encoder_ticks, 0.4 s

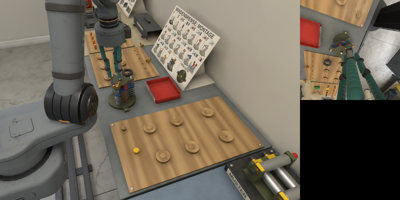R joints -10 -49 14 111 -18 64 72, 379 295 1043, 0 0 -100, -51 -86 0, 30. Torso joints 795. Base. Camera 254 -409 1549, 27 68 -68, 93 -36 1
1935,1496,2205,3312,1849,2780,2867,30,795,0,0,2048

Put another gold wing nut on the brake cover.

1931,1498,2211,3306,1847,2784,2868,30,795,0,13,2048
